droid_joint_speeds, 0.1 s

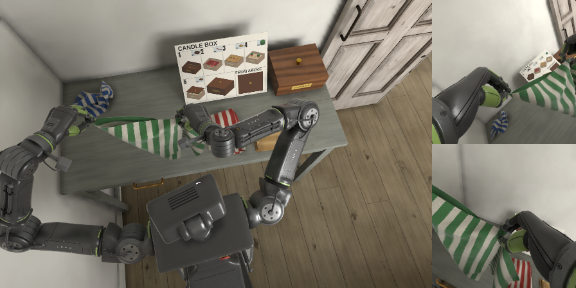R joints 118 36 -64 130 76 -90 104, 365 -18 1234, 30 46 -84, 95 -3 32, 0, tips 17 43 122, 24 55 125, 5 53 124, -10 43 56, -22 42 51. L joints 125 69 -63 106 109 -77 24, 388 239 1330, 34 -34 -88, -78 42 -46, 0, tips 16 -47 121, 24 -52 125, 5 -48 122, -10 -43 56, -22 -42 51. Torso joints 381. Base. Camera -54 -41 2052, 36 -8 -93, -25 -97 -2

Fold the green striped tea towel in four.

[-0.37, 0.09, -0.09, 0.29, -0.39, 0.27, 0.43, 1.00, 0.000, 0.000, 0.000, 0.000, 0.000, 0.000, 0.000, 0.000, 0.000, 0.000, 0.000, 0.000, 0.000, 0.000, 0.000, -0.15, 0.04, 0.07, -0.04, 0.18, 0.17, -0.45, 1.00, 0.000, 0.000, 0.000, 0.000, 0.000, 0.000, 0.000, 0.000, 0.000, 0.000, 0.000, 0.000, 0.000, 0.000, 0.000, 0.002, 0.000, 0.000, 0.00]
